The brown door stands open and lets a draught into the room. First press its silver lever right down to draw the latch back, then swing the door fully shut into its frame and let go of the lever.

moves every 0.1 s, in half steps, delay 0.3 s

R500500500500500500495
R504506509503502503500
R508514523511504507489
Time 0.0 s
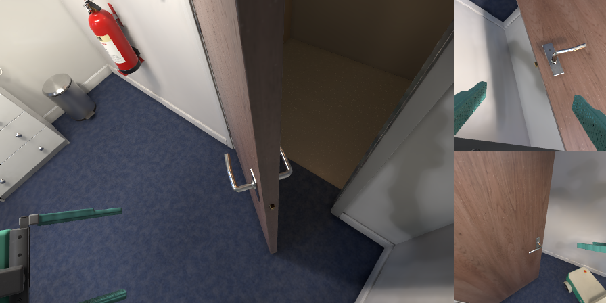C559 R431605261572563530492465593128e358640190

R516526542518508509500
R520538557525512513488
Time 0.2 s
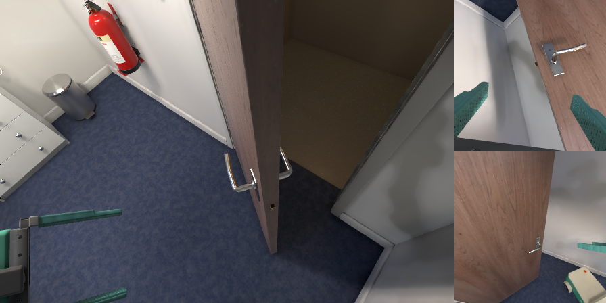C559 R431606262571564530493464593123e358640191

R524544565529514516500
R523542567531514517487
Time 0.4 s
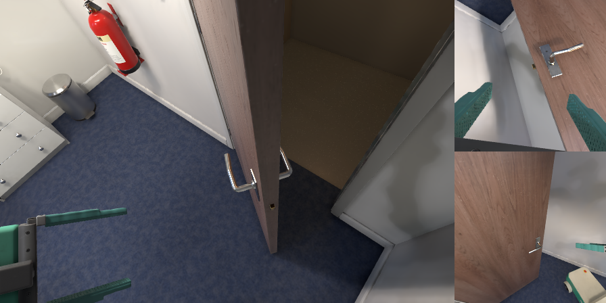C559 R433608266570564532497458591112e360642193

R525540567531514517500
R528542566531514515487
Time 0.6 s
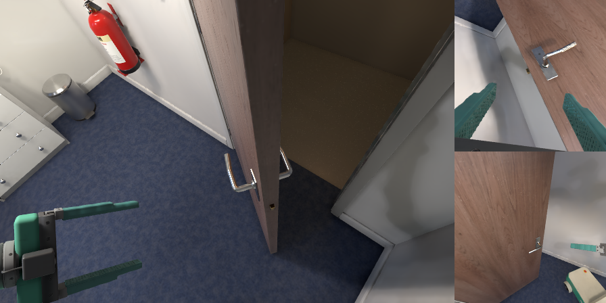C559 R435613273568564535505448586100e363645196

R528542564532516513500
R530542564532516513487
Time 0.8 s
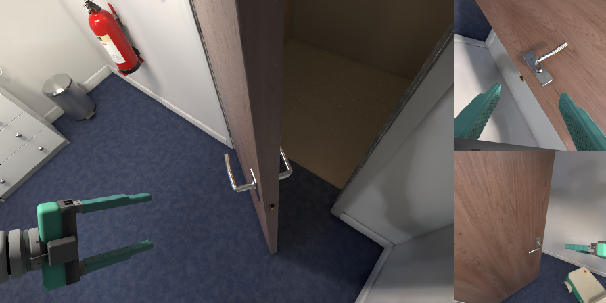C559 R438618281566564539513440579087e366648198

R532542565530516512500
R536546564530516512497
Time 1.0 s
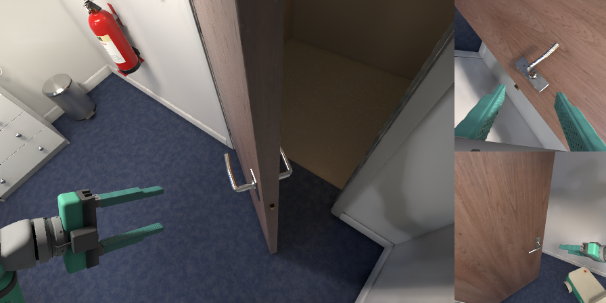C559 R441622288566563542521431570074e370652200

R536550564532516513500
R539554562532516513500
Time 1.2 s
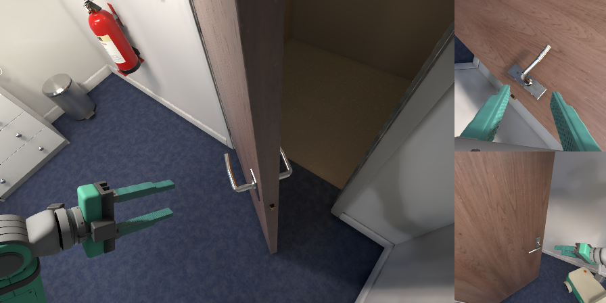C559 R445627295566561545528425560061e374655202

R541554563529516514500
R543556564529518514500
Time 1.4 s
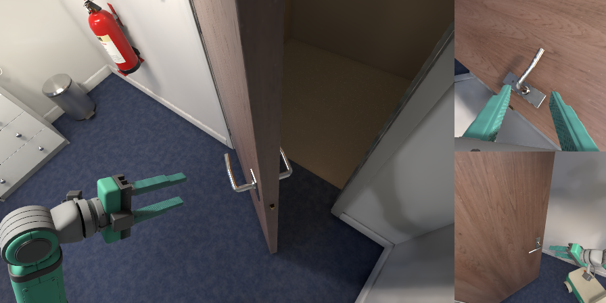C559 R449633302566558547536420549058e377659204

R537552556526516511500
R530542543520510510500
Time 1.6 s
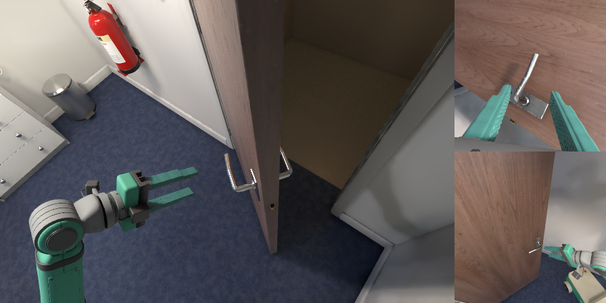C559 R453639309566557549543418537058e381662205

R518524526513506506500
hold
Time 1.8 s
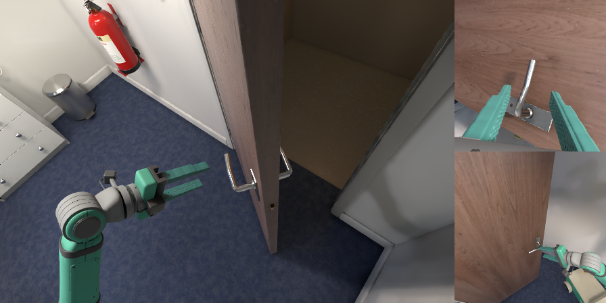C559 R457645315567555550549416526058e385665207

hold
R500498500
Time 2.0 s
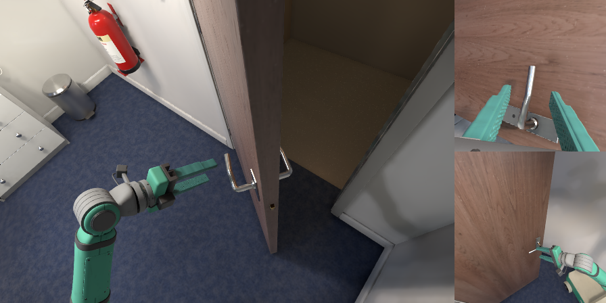C559 R460648318567554551551417520058e387666207

hold
hold
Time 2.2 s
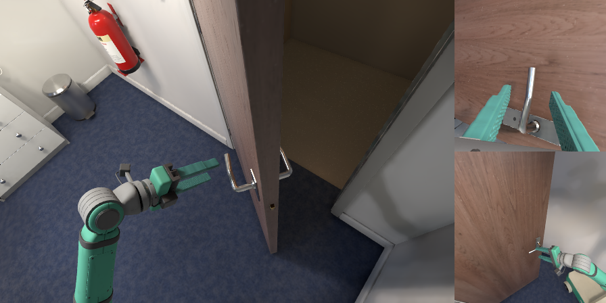C559 R460648318567553552551416520058e387666207

R500498500
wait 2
R504502501500500500497
R516510511498500499497
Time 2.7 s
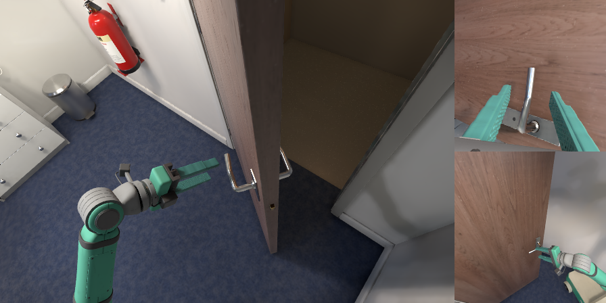C559 R460648318567553552551416520058e387666207

R528520520498498499495
R536526528
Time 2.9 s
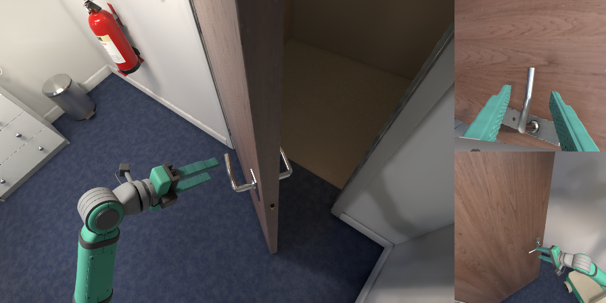C559 R460648319567553552551416520055e387666207

R539530531500500500492
R540530530500500500500
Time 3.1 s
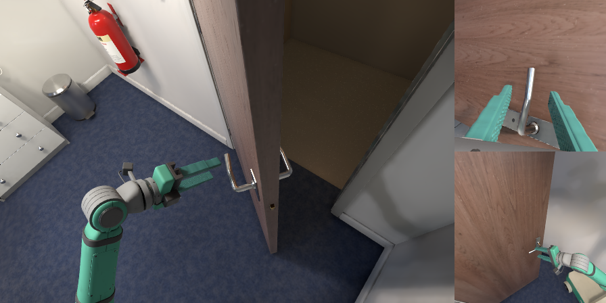C559 R463650321567554551551416521050e389666209

R534528526500498500496
R528520520
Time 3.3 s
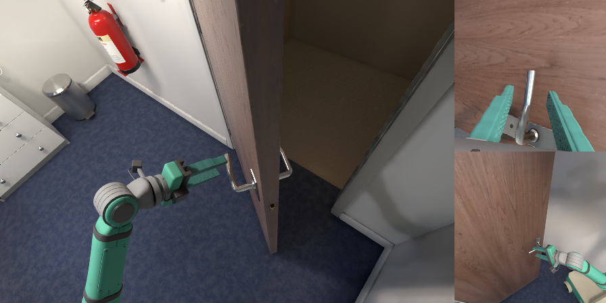C559 R467653324567554551551416521042e391667211

R521516514
R512508509
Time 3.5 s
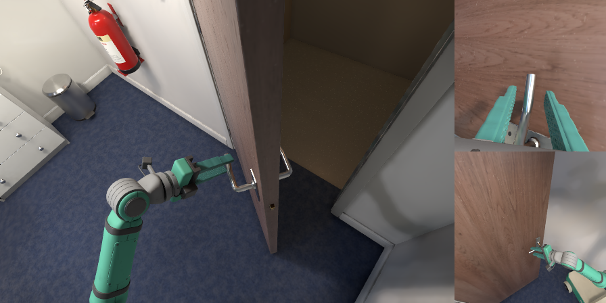C559 R471656327567554551551416521038e394667213

hold
hold
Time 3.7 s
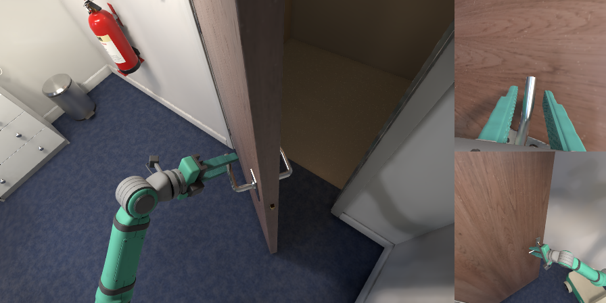C559 R473658329567554552551417521038e395667213

R499500498500500500462
hold
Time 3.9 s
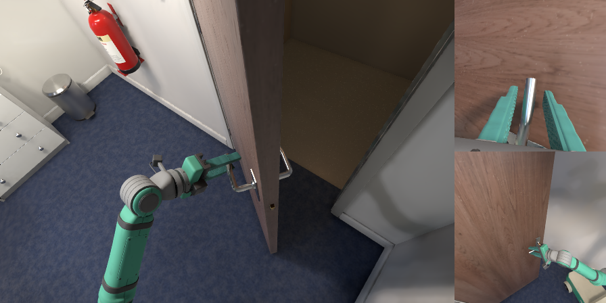C559 R474658329567554552551416521038e395667214

R500500500
hold
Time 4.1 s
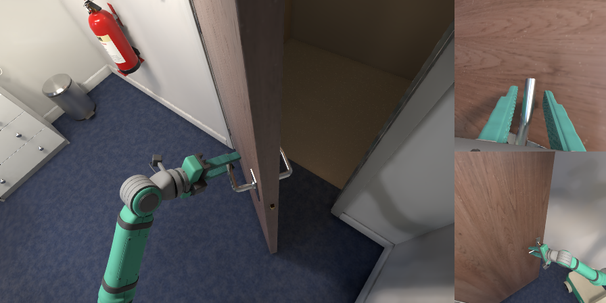C559 R474658329567554552551416521027e395667214

hold
hold
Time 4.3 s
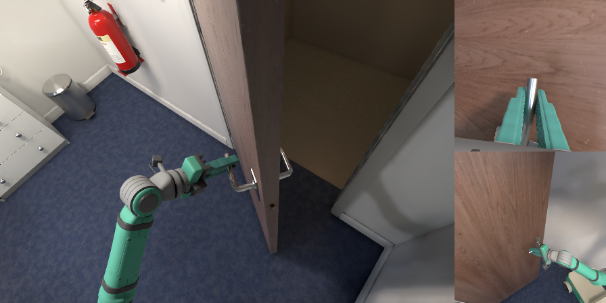C559 R474659329567554552551417521015e395668214

R500504500490500497500
R501512498481500495500
R502522494469500492500
R502528492463500490500
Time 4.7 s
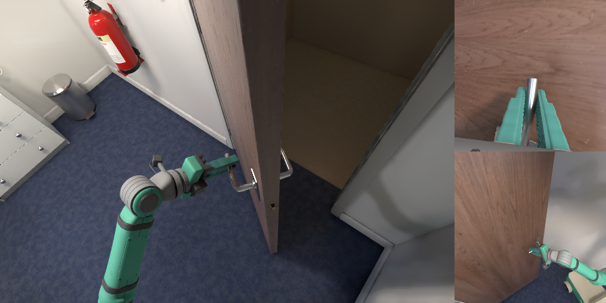C559 R474659329567554551550416522015e395668214

R503530488459500491500
R504530486459500491500
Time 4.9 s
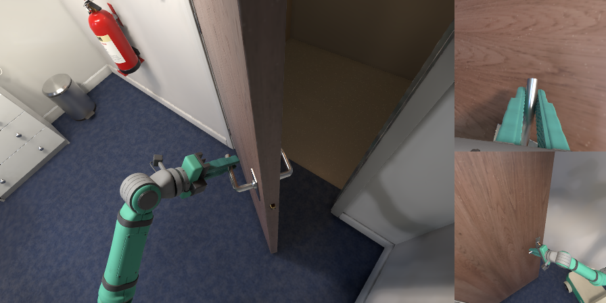C559 R474661329569556546548417529015e396666215

R504528485459500491500
R505528483459500491500
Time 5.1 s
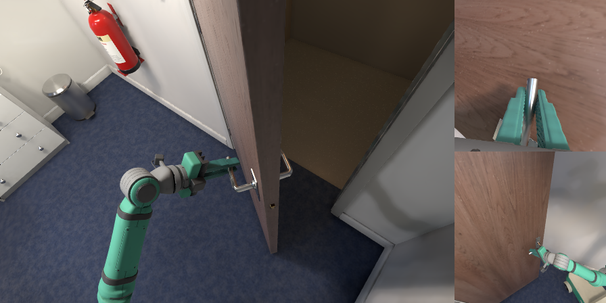C559 R474664328571559539544420540015e396664217

R507526481459500491500
R508526479458500493500
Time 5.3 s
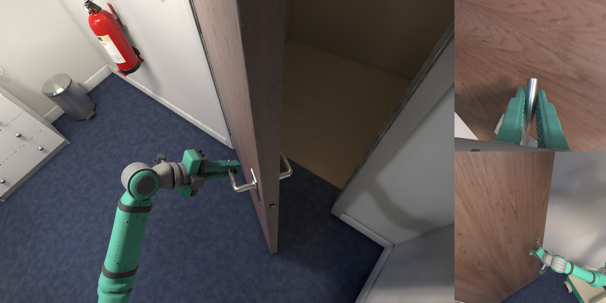C559 R474667326574560531541424550015e397663219

R508524477458502493500
R509522475459502491500
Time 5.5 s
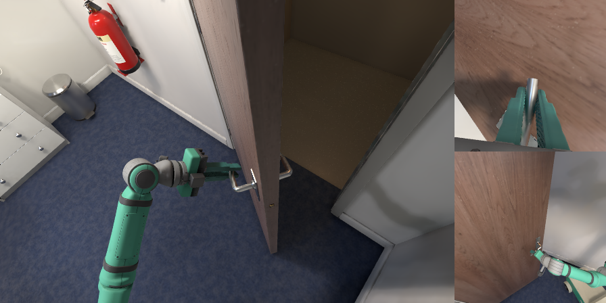C559 R475669325576561523538430560015e398661221

R508518477463502492500
R508514479470502496500
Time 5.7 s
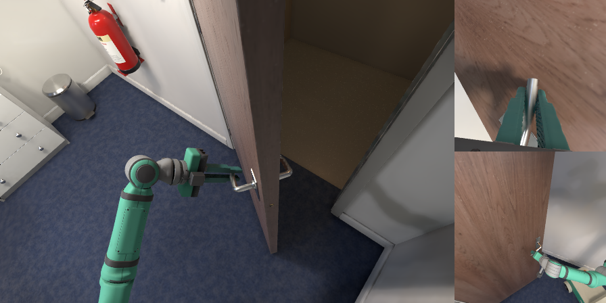C559 R476672323578561515536437568016e399660223

R507516481477502500500
hold
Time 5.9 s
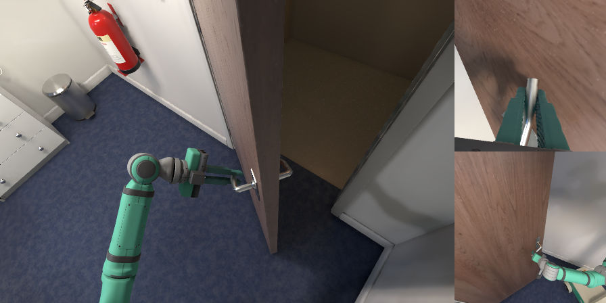C559 R476673322581559508534443575017e400659225

hold
R528516489489498503500
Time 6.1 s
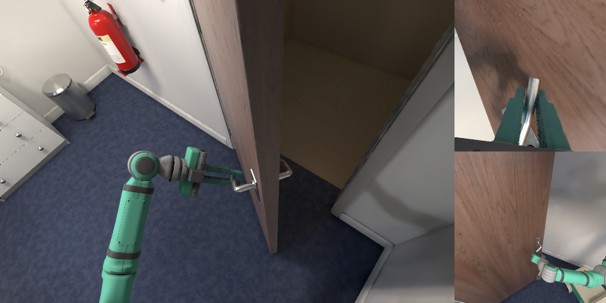C559 R476673321581558506533446577018e400658226

R551516495491494504500
R585516507491490502500
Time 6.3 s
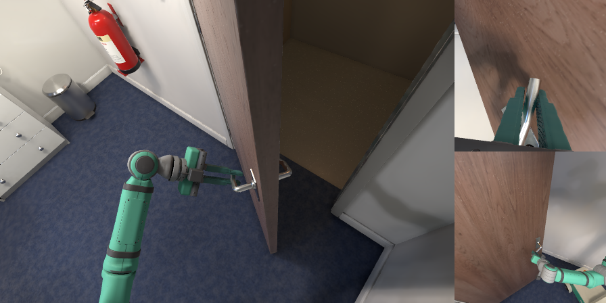C559 R476672321581558506533446578018e400658226

R606516514491486502500
R618516524491484502500
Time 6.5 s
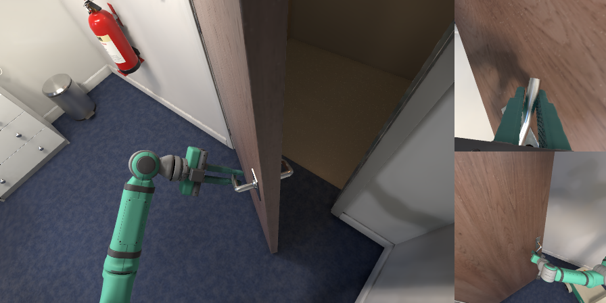C559 R479672322581558508531446579018e402659226

R617516528491484502500
R614516531491484502500
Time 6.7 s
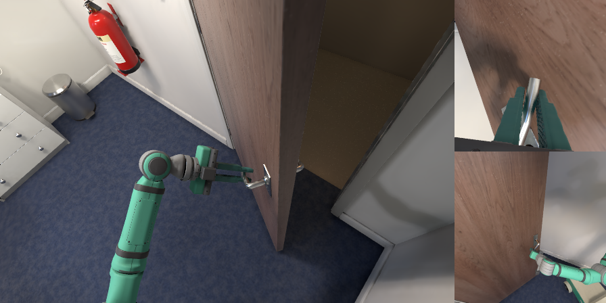C559 R489672325581558513526446580018e406660227

R611516534492484500500
R610516538492482500500
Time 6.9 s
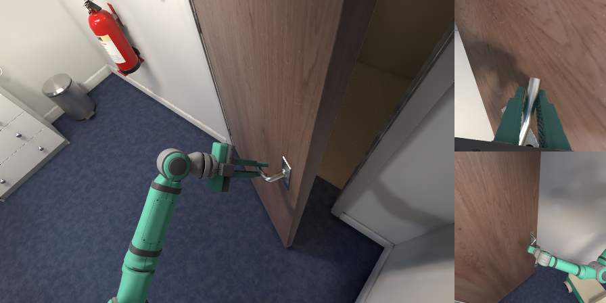C559 R501672329579558519520446582018e411660230

R609516542492482500500
R607516548492482500500
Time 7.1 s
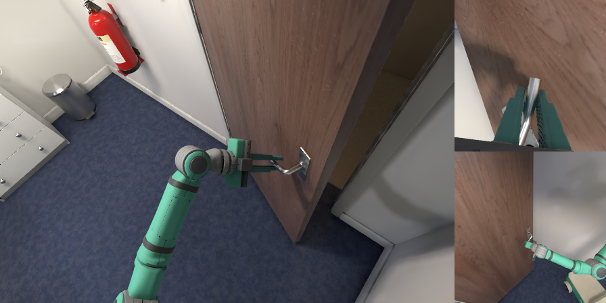C559 R512672334578558524514446583018e417659233

R604516551492484500500
R601516555492484500500
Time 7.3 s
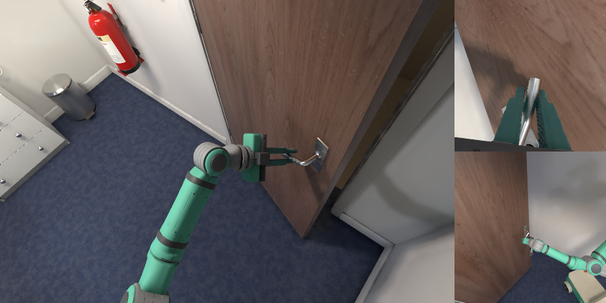C559 R523672340576558530508446584018e423657237

R597516556492482500500
R592516558492482498500
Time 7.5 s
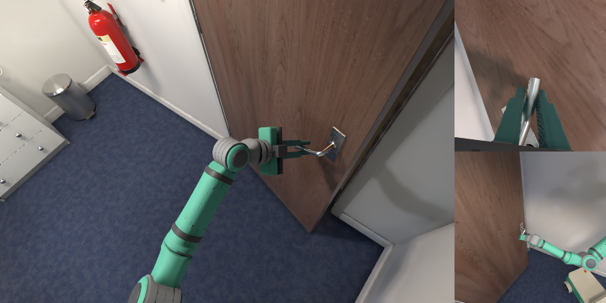C559 R534672347574558535502446584018e432653241

R584516556492482498500
R572516547492486500500
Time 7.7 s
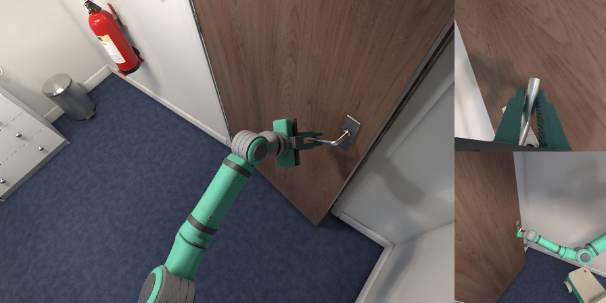C559 R543672354571558540496447585018e441648245

R556516536492490500500
R543516524492492500500
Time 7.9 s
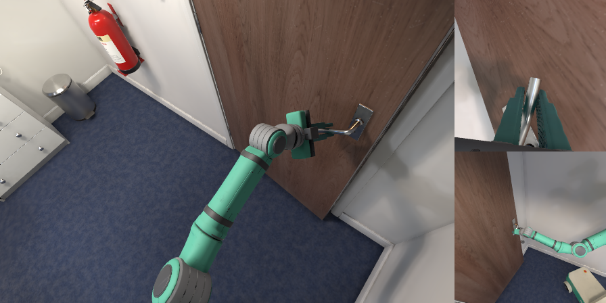C559 R552672362568558545490447584018e452642248

R535516516494492498500
R532516513494494498500
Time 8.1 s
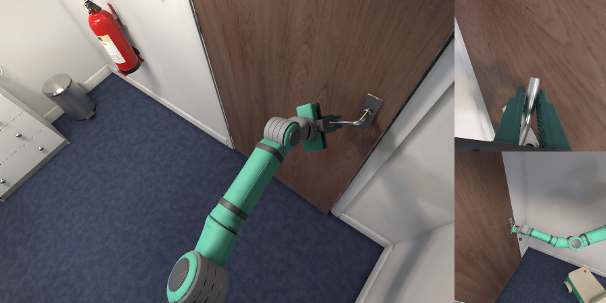C559 R557672367566558547486447584018e461636250

R530516512492494500500
R525516507
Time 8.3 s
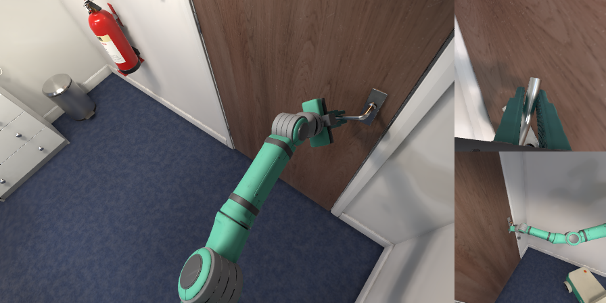C559 R560672370565558549484447583018e467633250

R525514507494496498500
hold
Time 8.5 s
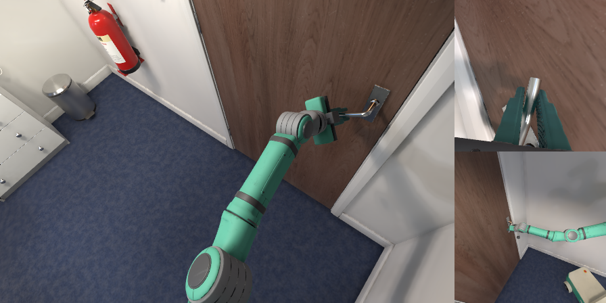C559 R562673372564558550483447583018e471630250

R521512506
hold
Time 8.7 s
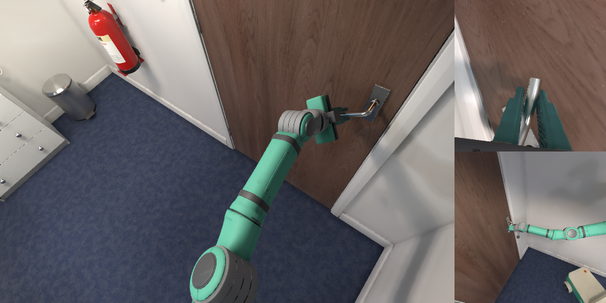C559 R562673372564559550483448583019e473629250

hold
R513504506501498504500
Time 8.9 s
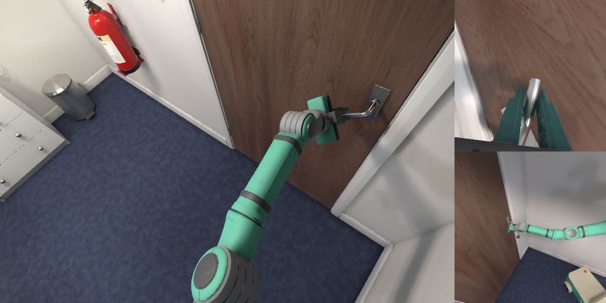C559 R563673372563559550482447583019e474629250

R508498510506498514500
R502490517513498520500
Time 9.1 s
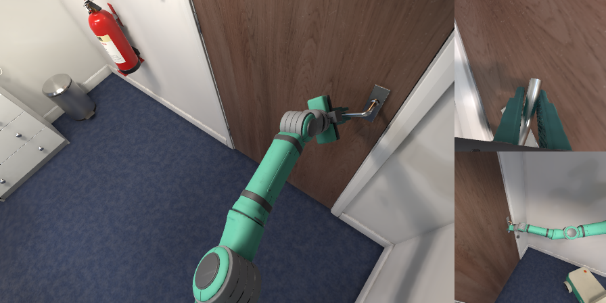C559 R563673372564558550482447583018e474628250

R497484518518498526500
R497480520519498528500
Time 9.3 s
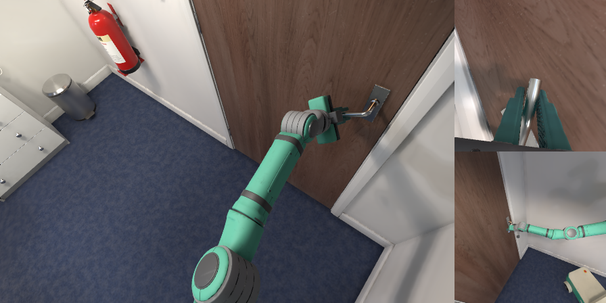C559 R562673373560560553486443581018e473628251

R497478520519498528500
R497476518522498527500
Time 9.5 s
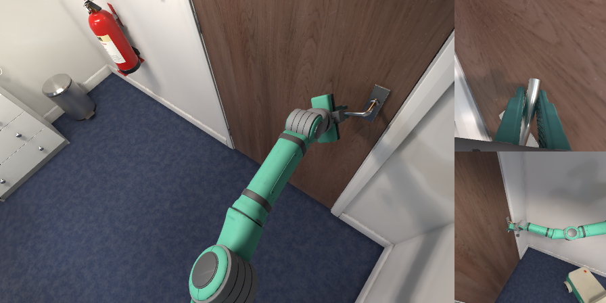C559 R561671374554561557492436576017e471628251

R497474518522498527500
R500474516520498526500
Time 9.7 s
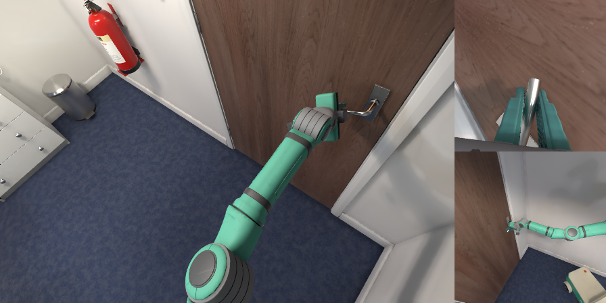C559 R559669375547562563499429571017e470626252

R500472516520498526500
R502474515517498521500
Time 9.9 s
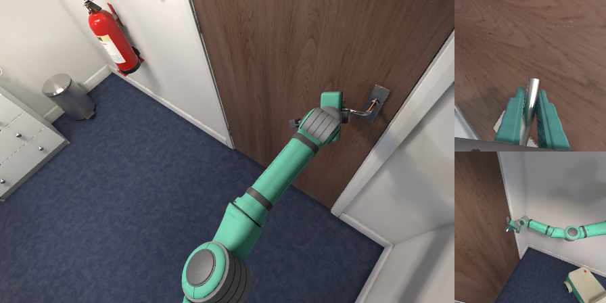C559 R558666376540561568508423564017e469625252

R503478511514498516500
R498484501509500511500e500502500
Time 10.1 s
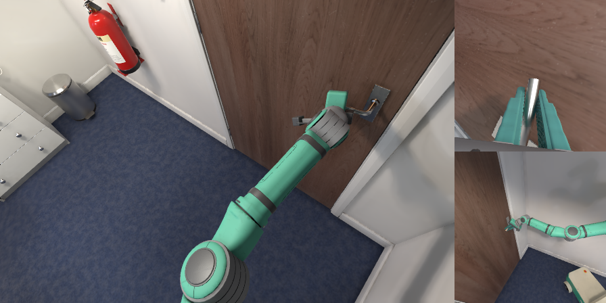C559 R557663377533559574516420557017e469624252

R491488494503502505500
R492494492500500500500
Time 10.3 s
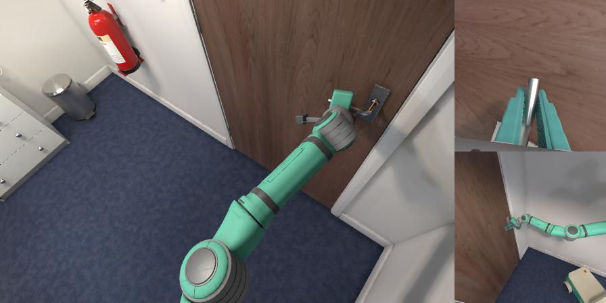C559 R557661378529557577522418552017e469623253

hold
hold
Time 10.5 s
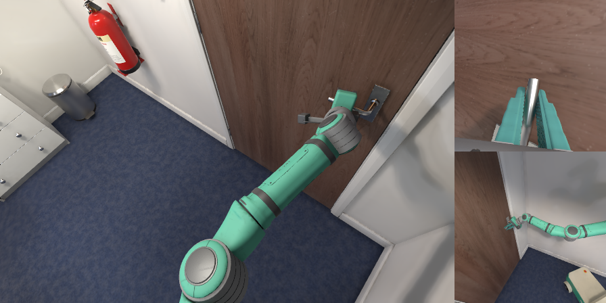C559 R556661377529555578526417549016e468624253

R497496497
R500496500497496497520
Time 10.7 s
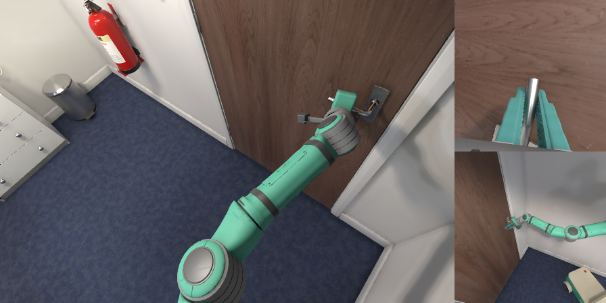C559 R556660377529555579526417548016e467624253

hold
R502498501497496497500
hold
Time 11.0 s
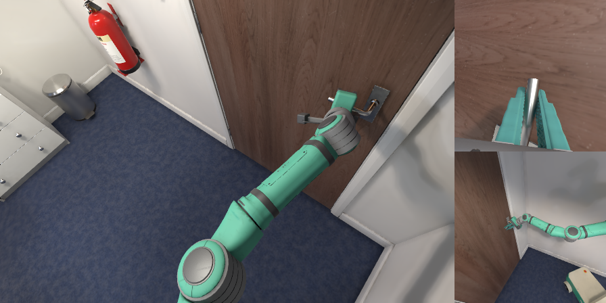C559 R556660377529555579526417549018e468624253

R501498498
R487488488
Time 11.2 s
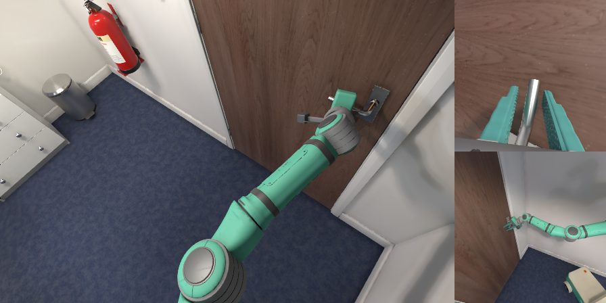C559 R556660377528555578525417550036e468624253

R475476479
R458464470
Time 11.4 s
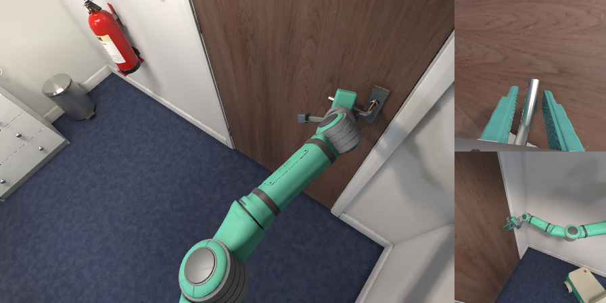C559 R556660378528556578524417550036e468624253

R452458462500500500540
R444456462500500500540
